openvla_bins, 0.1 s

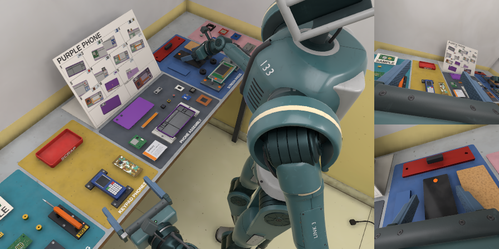R 10 -331 1573, -70 7 71, 54 -60 59, 82. L -142 174 802, -66 -54 52, 75 -54 38, 110. Base. Camera 993, 6 -66 -75

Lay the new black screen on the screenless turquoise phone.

127 129 130 128 128 128 189 128 128 128 128 128 128 255 128 128 128
